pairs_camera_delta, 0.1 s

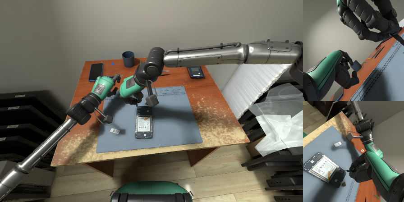R -66 2 515, 13 42 90, -99 11 10, 1, tips 13 35 124, 21 50 123, 4 52 123, -9 33 67, -19 34 62. L -160 -78 604, 24 -20 95, -37 88 29, 11, tips 17 -29 106, 18 -65 108, 7 -44 74, -10 -40 66, -21 -39 60. Base. Head 0 44. Camera 1259, 0 -60 -80

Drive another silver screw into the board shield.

R: position x=+2 y=+0 z=+1 rotation rx=-0.3 ry=-14.0 rz=-18.8 grip=-1 thumb thumb_x=-1 thumb_y=+3 thumb_z=-1 index index_x=+0 index_y=-1 index_z=+0 middle middle_x=+0 middle_y=-2 middle_z=-1 ring ring_x=+0 ring_y=-1 ring_z=+1 little little_x=+0 little_y=+0 little_z=+0 | L: position x=+0 y=+0 z=+0 grip=+1 thumb thumb_x=+0 thumb_y=+1 thumb_z=+0 index index_x=+0 index_y=+0 index_z=+0 middle middle_x=+0 middle_y=+0 middle_z=+0 ring ring_x=+0 ring_y=+0 ring_z=+0 little little_x=+0 little_y=+0 little_z=+0 | base forward=+0 left=+0 turn_left=+0.0 | head pan=+0.1 tilt=+0.0
